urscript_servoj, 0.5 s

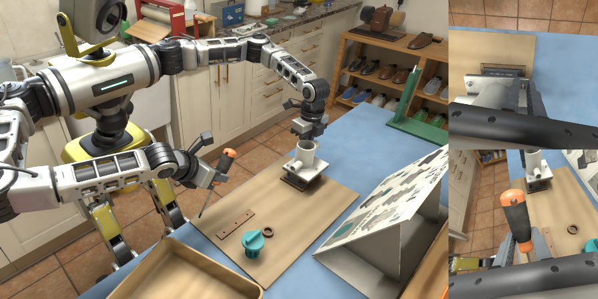R joints 86 27 -94 101 -75 38 -25, 418 92 955, 0 76 -65, 100 0 0, 29. L joints 90 68 -98 84 91 -82 7, 461 427 884, 0 0 -100, 17 99 0, 14. Torso joints 381. Base. Camera 880 -318 1494, -59 55 -60, 69 73 -1
servoj([1.5054, 0.4670, -1.6380, 1.7688, -1.3150, 0.6636, -0.4428]) # right
rq_move(187) # right
servoj([1.5726, 1.1783, -1.7088, 1.4676, 1.5873, -1.4392, 0.1197]) # left
rq_move(223) # left
set_torso([0.381])
set_base([0.000, 0.000, 0.0000])

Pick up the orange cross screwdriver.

servoj([0.8834, 0.7738, -1.0881, 1.8145, -0.7369, 0.6911, -1.3211]) # right
rq_move(210) # right
set_base([0.000, 0.000, 0.0002])
